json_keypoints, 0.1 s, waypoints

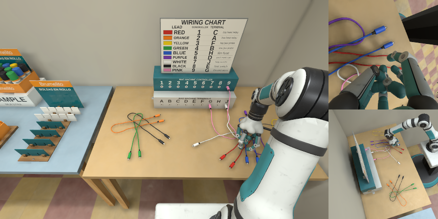R 434 -209 901, -34 10 -93, -1 99 11, 23, tips 0 24 108, 27 -8 147, 17 23 147, 4 -6 127, 22 9 82. Base. Head 0 45. Camera 23 186 1557, 71 0 -71, 0 -100 0
{"arm": {"points": [475.4, -221.4, 1012.8, 434.5, -230.6, 898.3, 434.0, -187.6, 903.2], "thumb": [0.0, 23.5, 108.0], "index": [26.5, -8.1, 146.7], "middle": [16.6, 22.8, 147.0], "ring": [3.7, -6.0, 126.7], "little": [22.3, 9.4, 81.7]}, "base": [0.0, 0.0, 0.000], "head": [0.001, 0.785]}

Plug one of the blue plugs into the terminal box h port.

{"arm": {"points": [476.3, -221.2, 1012.5, 435.2, -232.5, 897.9, 434.8, -185.2, 903.2], "thumb": [0.0, 28.0, 100.0], "index": [20.3, -6.3, 146.6], "middle": [11.6, 16.9, 147.0], "ring": [9.4, -13.0, 115.3], "little": [20.0, 6.9, 94.3]}, "head": [-0.007, 0.791]}
